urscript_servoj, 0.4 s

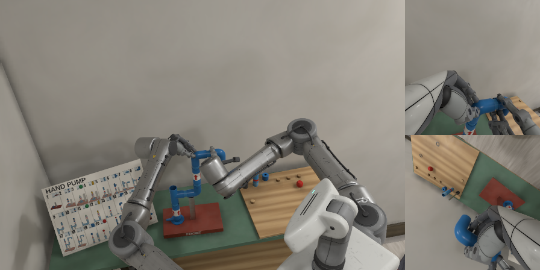R joints 89 45 -85 115 44 -105 -61, 711 -174 382, 84 -53 3, 3 -1 -100, 27, tips 15 28 134, 26 71 135, 7 71 135, -11 47 60. L joints 82 30 -52 73 95 -54 40, 752 -105 397, -33 -61 -72, -87 48 -1, 10, tips 16 -37 134, 25 -62 135, 6 -65 135, -11 -45 66. Torso joints 720. Base. Camera -209 504 1300, 67 -46 -58, -60 -80 -6
servoj([1.5591, 0.7836, -1.4917, 2.0010, 0.7703, -1.8316, -1.0718]) # right
rq_move(190) # right
set_thumb([0.015, 0.028, 0.134]) # right
set_index([0.026, 0.071, 0.135]) # right
set_middle([0.007, 0.071, 0.135]) # right
set_ring([-0.011, 0.047, 0.060]) # right
servoj([1.4369, 0.5177, -0.9021, 1.2724, 1.6658, -0.9447, 0.6989]) # left
rq_move(230) # left
set_thumb([0.016, -0.037, 0.134]) # left
set_index([0.025, -0.062, 0.135]) # left
set_middle([0.006, -0.065, 0.135]) # left
set_ring([-0.011, -0.045, 0.066]) # left
set_torso([0.720])
set_base([0.000, 0.000, 0.0000])

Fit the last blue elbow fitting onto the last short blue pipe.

servoj([1.5797, 0.7832, -1.5268, 2.0062, 0.7899, -1.8411, -1.0350]) # right
rq_move(225) # right
set_thumb([0.015, 0.035, 0.132]) # right
set_index([0.026, 0.068, 0.134]) # right
set_middle([0.007, 0.069, 0.134]) # right
set_ring([-0.011, 0.046, 0.061]) # right
servoj([1.4332, 0.5158, -0.9026, 1.2700, 1.6666, -0.9431, 0.6934]) # left
rq_move(209) # left
set_thumb([0.016, -0.031, 0.134]) # left
set_index([0.026, -0.070, 0.135]) # left
set_middle([0.006, -0.069, 0.135]) # left
set_ring([-0.011, -0.044, 0.072]) # left
set_torso([0.721])
set_base([0.000, 0.000, 0.0003])
